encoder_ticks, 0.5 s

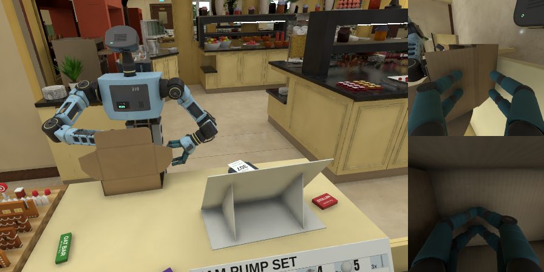R joints 64 21 -81 96 68 -87 -25, 424 -5 817, -1 8 -100, -14 99 8, 0, tips 18 -3 129, 19 6 130, -19 7 131, -19 -2 130. L joints -12 35 17 120 96 -90 -67, 371 212 905, 14 -84 -53, -5 52 -85, 45, tips 19 31 131, 19 -31 131, -19 -32 131, -19 31 131. Torso joints 663. Base. Camera 1369 351 1491, -90 2 -44, 4 100 -3
2777,2283,1126,3136,2818,1054,1760,0,18,-3,129,19,6,130,-19,7,131,-19,-2,130,1908,2444,2246,3409,3135,1020,1285,45,19,31,131,19,-31,131,-19,-32,131,-19,31,131,663,0,0,2048

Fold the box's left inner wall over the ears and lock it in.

2771,2281,1118,3127,2810,1061,1755,0,18,16,117,19,-26,108,-19,-24,109,-19,28,108,2085,2508,2000,3483,2938,1028,1531,46,19,31,131,19,-32,131,-19,-33,132,-19,31,131,663,0,0,2048
